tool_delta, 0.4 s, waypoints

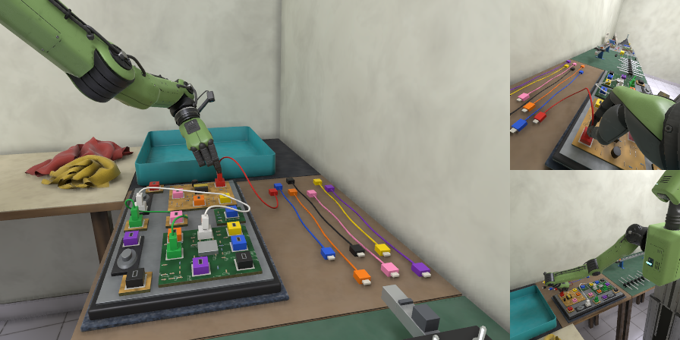R -102 275 831, 34 94 7, 24 -1 -97, 0, tips 17 39 123, 18 53 124, 6 44 64, -10 42 57. Base. Camera 359, 0 32 95, 100 1 0

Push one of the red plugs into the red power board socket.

R497500512500499499501t500516494i501485494m500501499r500501499 B500500500
